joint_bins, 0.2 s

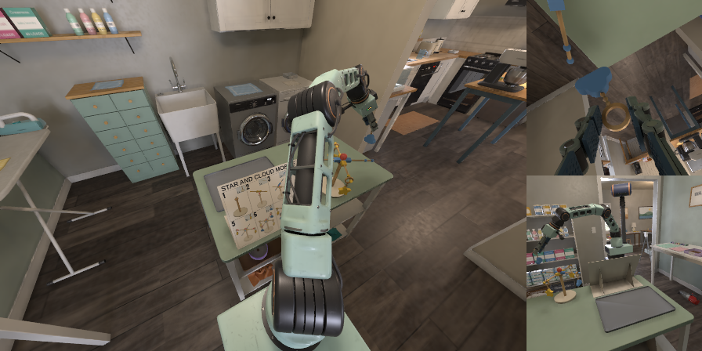R joints 31 52 -41 55 1 49 56, 425 -666 1205, -8 -68 -73, 97 -23 10, 35. Torso joints 449. Base. Head -27 44. Camera -7 98 1589, 64 -33 -70, -45 -89 0

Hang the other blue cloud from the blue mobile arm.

140 131 124 142 143 104 157 39 128 128 128 128 128 128
